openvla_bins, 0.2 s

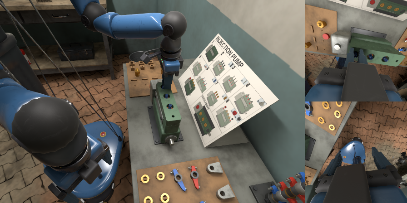R -148 181 383, -3 67 74, -56 61 -57, 94. L 54 -69 627, -3 67 74, 17 73 -66, 16. Base. Camera 590, 3 -67 -74

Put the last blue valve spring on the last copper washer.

128 128 128 128 128 128 255 128 128 128 128 128 128 65 128 128 128
